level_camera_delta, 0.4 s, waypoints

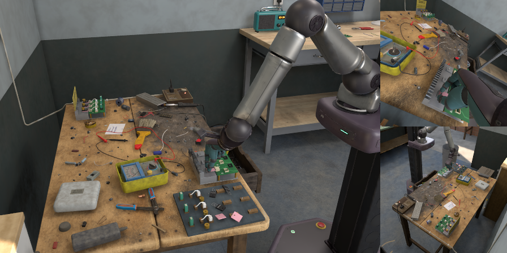R 58 662 980, -20 98 -4, -22 0 98, 0, tips 15 36 124, 16 58 126, 6 44 68, -10 41 60, -21 41 54. Base. Camera 714, 0 46 89, 100 1 0

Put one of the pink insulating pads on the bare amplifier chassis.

R500499500500500500503t500497500i500503500m500498504r500500504l500500503 B500500500
